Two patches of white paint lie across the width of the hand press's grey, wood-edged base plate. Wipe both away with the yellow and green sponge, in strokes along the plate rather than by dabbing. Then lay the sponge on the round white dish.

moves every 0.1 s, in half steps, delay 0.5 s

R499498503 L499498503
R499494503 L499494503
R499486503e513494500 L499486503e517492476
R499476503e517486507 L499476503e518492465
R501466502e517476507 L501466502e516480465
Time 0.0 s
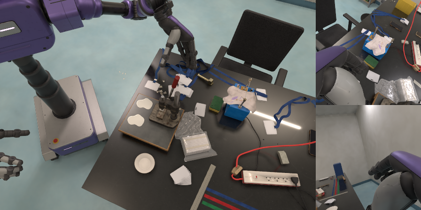C561 R352725318587548510533457416168t526482716i537682718m507683719r478684713l451681680e178774362 L528715427494564424415457471168t526518716i537318718m507317719r478316713l451319680e466733560

R499460503e516468505 L499460503e518470469
R499452503e517464501 L499450503e521462468
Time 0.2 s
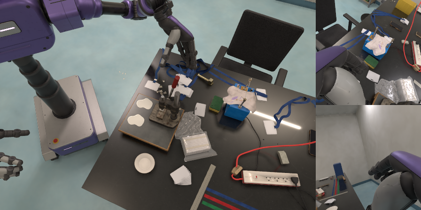C561 R352725318587548510533457416168t526482716i537682718m507683719r478684713l451681680e178774362 L528715427493564424415457471168t526518716i537318718m507317719r478316713l451319680e466733560

R499446503e518462496 L499446503500500500500e523458467
R501450504e516460497 L499448503e521456473
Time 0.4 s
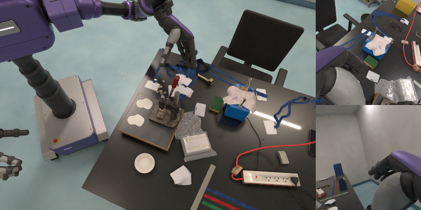C561 R352722318587548510533457416168t526482716i537682718m507683719r478684713l451681680e178774363 L528713427494564423415456471168t526518716i537318718m507317719r478316713l451319680e466734558

R501456504e510460499 L499456503e516456478
R499460503e509460501 L498460501e515458481
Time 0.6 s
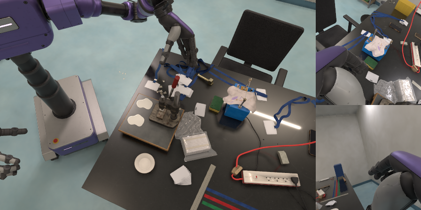C561 R352718318587548510533457416168t526482716i537682718m507683719r478684713l451681680e180771364 L528709427494564423415457471168t526518716i537318718m507317719r478316713l451319680e467733555

R499458503e508460500 L498458501e515458481
R499456503e508460500 L499456503e515456481
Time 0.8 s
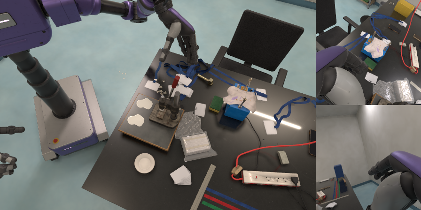C561 R352713318587548510533457416168t526482716i537682718m507683719r478684713l451681680e181767365 L528703427494564423415456471168t526518716i537318718m507317719r478316713l451319680e467731552

R499456503e510460499 L499456503e515456481
R499460503e508460498 L499460503e513456481
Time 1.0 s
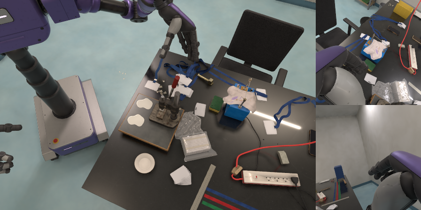C561 R352707318587548510533457416168t526482716i537682718m507683719r478684713l451681680e183763366 L528698427494564423415457471168t526518716i537318718m507317719r478316713l451319680e468728549

R499460503e510460497 L499458503e513456481
R499460503e508460498 L499460503e513458481
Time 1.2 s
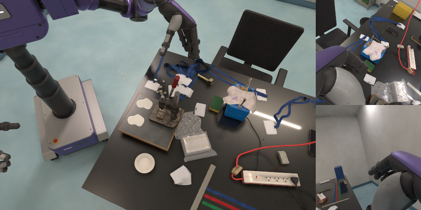C561 R352703318587548510533457416168t526481716i537682718m507683719r478684713l451681680e183759367 L528693427493564423415457471168t526518716i537318718m507317719r478316713l451319680e468724547

R499458504e510460497 L499458503e513456481
R499460504e510460497 L499458503e513456481
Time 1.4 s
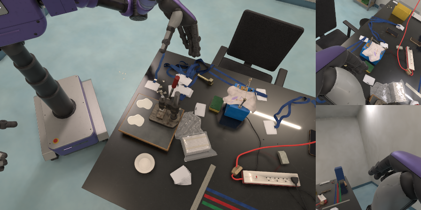C561 R352698318587548510533457416168t526482716i537682718m507683719r478684713l451681680e184755368 L528689427494564423415457471168t526518716i537318718m507317719r478316713l451319680e468721546

R501460502e510460497 L499460503e513456481
R501458502e509458495 L499460503e512458479
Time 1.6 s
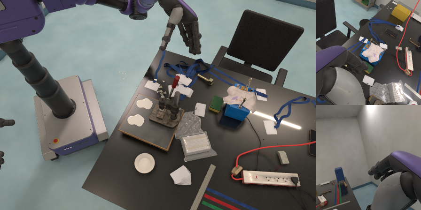C561 R352694318587548510533457416168t526481716i537682718m507683719r478684713l451681680e184751368 L528684427494564423415456471168t526518716i537318718m507317719r478316713l451319680e468718544

R499458504e509458495 L499456503e514458477
R499458503e511460496 L499456503e514458477
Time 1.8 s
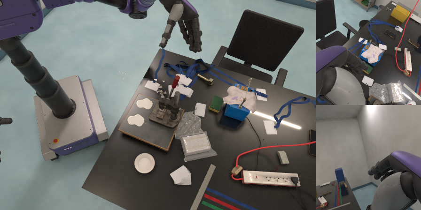C561 R352689318587548510533457416168t526481716i537682718m507683719r478684713l451681680e184747369 L528680427494564423415457471168t526518716i537318718m507317719r478316713l451319680e468714542

R499458503e511460496 L499458503e513458475
R499460503e510460497 L501460502e512462471
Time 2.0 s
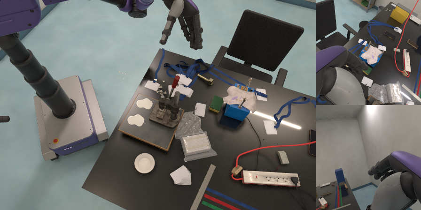C561 R352685318587548510533457416168t526481716i537682718m507683719r478684713l451681680e185743370 L528675427494564423415457471168t526518716i537318718m507317719r478316713l451319680e468711541

R499466503e509462501 L498466501e508466472
R499476503e508468504 L499476503e502476472
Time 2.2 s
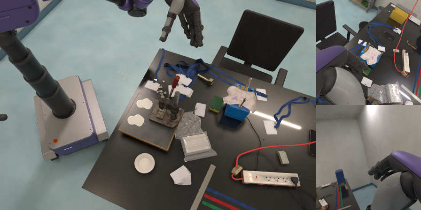C561 R352680318587548510533457416168t526482716i537682718m507683719r478684713l451681680e185738370 L528671427493564423415457471168t526518716i537318718m507317719r478316713l451319680e468708539

R499488503e509482501 L499486503e506488471
Re511496496 Le509496476
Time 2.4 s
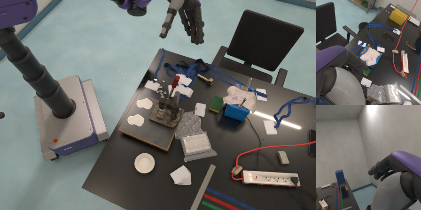C561 R352676318587548510533457416168t526481716i537682718m507683719r478684713l451681680e186734371 L528666427494564423415457471168t526518716i537318718m507317719r478316713l451319680e468704537

hold
R501496504
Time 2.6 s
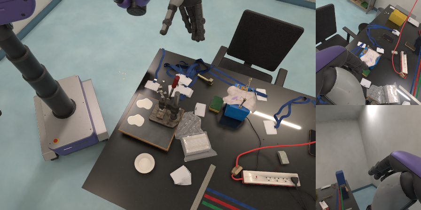C561 R352672318587548510533457416168t526481716i537682718m507683719r478684713l451681680e187730372 L529662427494564423415457471168t526518716i537318718m507317719r478316713l451319680e468701534

hold
hold
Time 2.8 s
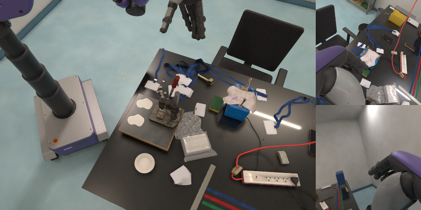C561 R352670318587548510533457416168t526481716i537682718m507683719r478684713l451681680e187727374 L528660427493564424415457471168t526519716i537318718m507317719r478316713l451319680e467699532

Lm500501500
Li497500500m500521501r500511502l500502501
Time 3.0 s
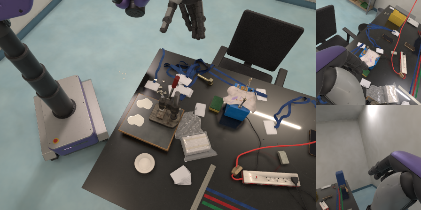C561 R352670318587548510533457416168t526481716i537682718m507683719r478684713l451681680e187727375 L528660427494564424415457471168t526519716i537318718m507317719r478316713l451319680e466700530

Li493500500m501575477r500556495l503531511
Li491500499m503598435r503605452l509584499
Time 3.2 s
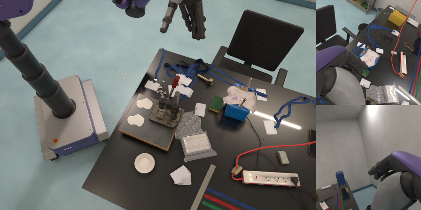C561 R352670318587548510533457416168t526481716i537682718m507683719r478684713l451681680e187727375 L528660427494564423415457471168t526519716i537318718m507317719r478316713l451319680e466700530

Lm503574422r504592417l512607454
Lm503529445r504548420l509572417
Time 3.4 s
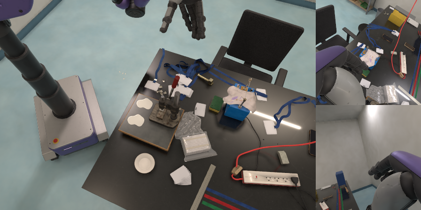C561 R352670318587548510533457416168t526481716i537682718m507683719r478684713l451681680e188727375 L528660427494564423415457471168t526519716i537318718m507317719r478316713l451319680e466700530

Li499500500m501506478r502510458l504524435
Lm501501490r501501489l501499472
